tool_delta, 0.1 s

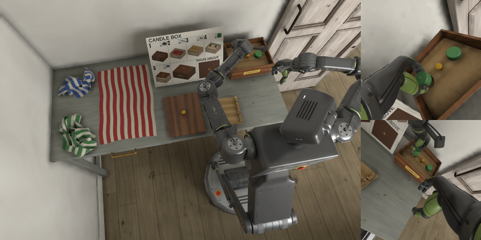R 493 1041 644, 5 98 -20, -27 20 94, 55, tips 15 12 124, 24 82 126, 6 82 125, -10 40 66, -22 39 60. L 327 1124 854, 1 100 2, -8 2 -100, 37, tips 15 -20 125, 23 -72 126, 6 -72 125, -10 -43 56, -22 -42 51. Base. Camera 2052, -2 93 36, 100 2 0

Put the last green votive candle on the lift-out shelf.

R500500500i500499500m500500500r500500500l500500500 L500498505501500500485t501486498i499507499m500507498r500500500l500500500 B500500500
